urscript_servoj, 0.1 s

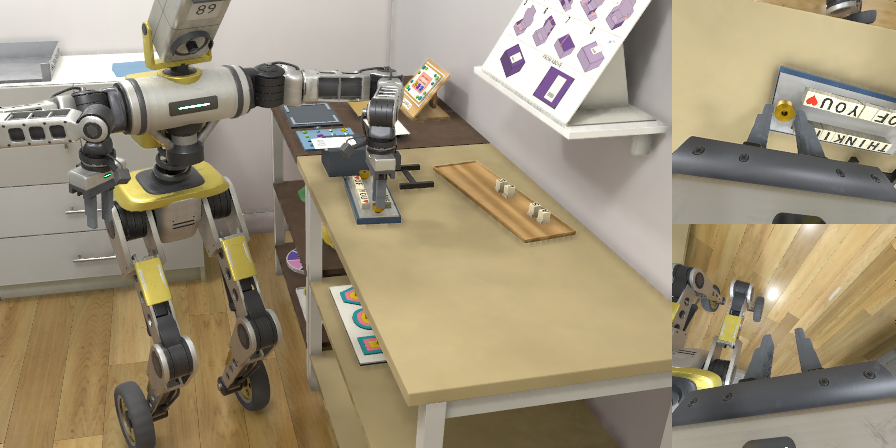R joints 114 77 -101 136 -74 101 -148, 270 -282 103, -12 -6 -99, 47 -88 0, 30. L joints 82 70 -78 112 -91 95 107, 397 322 55, 0 0 -100, -91 40 0, 30. Torso joints 298. Base. Camera 1723 -636 792, -76 48 -44, 53 85 1
servoj([1.9819, 1.3374, -1.7641, 2.3769, -1.2843, 1.7573, -2.5874]) # right
rq_move(186) # right
servoj([1.4272, 1.2280, -1.3630, 1.9506, -1.5858, 1.6551, 1.8715]) # left
rq_move(185) # left
set_torso([0.298])
set_base([0.000, 0.000, 0.0000])

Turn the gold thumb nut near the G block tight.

servoj([1.4076, 1.2282, -1.3469, 1.9518, -1.5932, 1.6540, 2.3421]) # left
set_base([0.000, 0.000, -0.0002])
